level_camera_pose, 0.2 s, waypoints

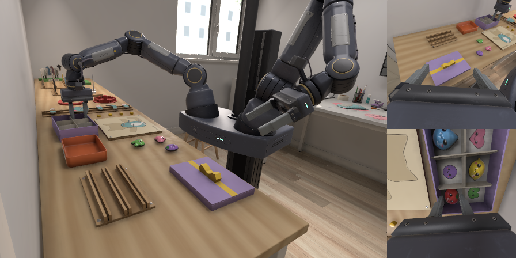R -465 295 928, 0 100 0, -79 0 -61, 38. L 173 159 556, -82 57 -2, -2 0 100, 110. Base. Camera 1115, 2 32 95, 100 -7 0
R384574482500600500421500439038 L543540389418557498498500600110 B500500500

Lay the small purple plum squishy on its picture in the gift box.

R384566482
